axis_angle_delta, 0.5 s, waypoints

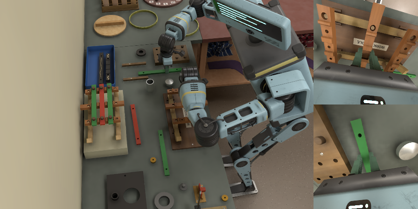R 460 -296 2, 0 0 -100, 0 100 0, 21. L 403 22 75, 2 -1 -100, 1 100 -1, 21. Base. Camera 661 1140 1459, -6 -63 -77, -99 12 -2

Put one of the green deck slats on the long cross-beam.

right position: 0.1 0.0 0.0; rotation: 0.12 -0.99 0.07 0.1; gripper: 0.0
left position: 0.0 0.0 0.0; rotation: 0.39 0.92 0.00 0.5; gripper: 3.2
